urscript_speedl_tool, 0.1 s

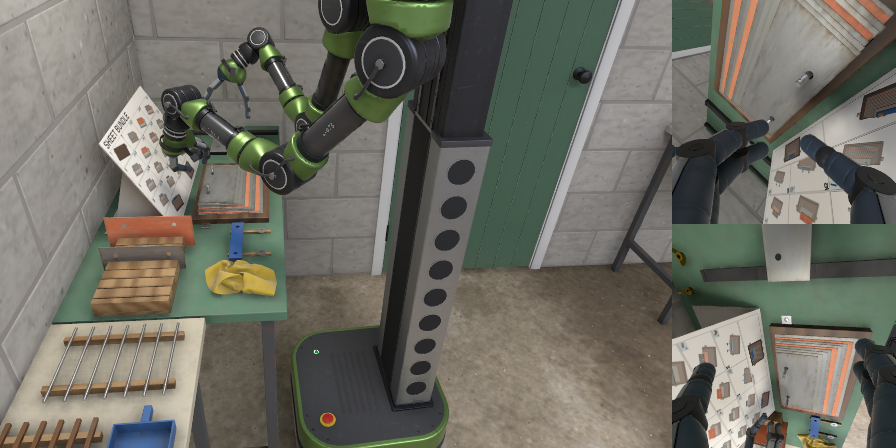R -331 593 1532, -21 94 -26, 96 25 14, 126, tips 0 -75 146, 12 74 147, -12 73 147. L -373 655 1260, 16 81 56, -73 48 -48, 29, tips 0 24 145, 12 -22 147, -12 -21 146. Base. Camera 1583, 3 56 83, 100 -5 0

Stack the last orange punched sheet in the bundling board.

speedl(in_tool([0.000, 0.000, 0.000, 0.00, 0.00, 0.00]), a=5) # right
rq_move(0) # right
set_thumb([0.000, 0.000, 0.000]) # right
set_index([0.000, 0.000, 0.000]) # right
set_middle([0.000, 0.000, 0.000]) # right
speedl(in_tool([0.052, 0.081, -0.084, -0.48, -0.26, -0.37]), a=5) # left
rq_move(197) # left
set_thumb([0.000, 0.000, 0.000]) # left
set_index([0.000, 0.000, 0.000]) # left
set_middle([0.000, 0.000, 0.000]) # left
set_base([0.000, 0.000, 0.00])
